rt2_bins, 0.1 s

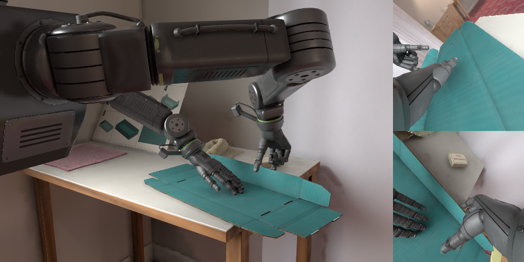R 553 -278 801, -34 4 -94, 93 -13 -35, 57, tips 13 -11 103, 13 82 105, 5 37 63, -8 34 56, -18 33 50. L 507 -142 725, 9 -7 -99, 3 100 -7, 25, tips 46 -87 62, 22 -120 81, 4 -129 86, -14 -122 82, -33 -103 72. Base. Camera -263 -597 1082, 82 53 -20, 54 -84 -1

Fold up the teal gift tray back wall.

0 128 128 128 128 128 128 76 128 128 128 128 127 128 128 128 128 128 128 128 128 128 128 128 128 128 128 128 128 224 128 128 128 128 128 128 128 128 128 128 128 128 128 128 128 128 128 128
